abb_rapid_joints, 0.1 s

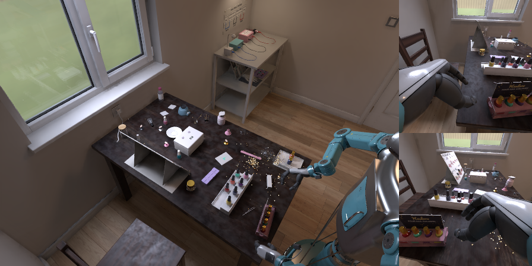R joints 39 45 -73 132 0 -71 118, 407 -78 927, 21 58 -79, 94 -35 0, 35, tips 15 22 124, 21 72 125, 4 72 125. L joints 11 72 -39 115 33 -19 86, 438 270 903, 16 -65 -74, -97 -23 0, 21, tips 15 -21 124, 15 -73 126, 7 -43 74. Torso joints 355. Base. Camera 522 787 2058, 31 -64 -71, -90 -44 0
T_ROB_R: MoveAbsJ [39.2,45.2,-73.3,132.0,-0.3,-70.6,118.3], vmax, fine, tool0;
T_ROB_R: g_MoveTo 34.8;
T_ROB_R: Set_thumb [14.9,21.8,124.1];
T_ROB_R: Set_index [20.8,71.7,125.4];
T_ROB_R: Set_middle [3.8,71.5,125.0];
T_ROB_L: MoveAbsJ [10.5,71.8,-38.6,114.9,32.5,-18.5,86.3], vmax, fine, tool0;
T_ROB_L: g_MoveTo 21.5;
T_ROB_L: Set_thumb [15.0,-21.3,124.3];
T_ROB_L: Set_index [15.2,-72.6,125.7];
T_ROB_L: Set_middle [6.6,-43.0,73.9];
Set_torso [355.0];
Set_base [0.0,0.0,0.0];

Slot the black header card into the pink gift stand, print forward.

Stop;
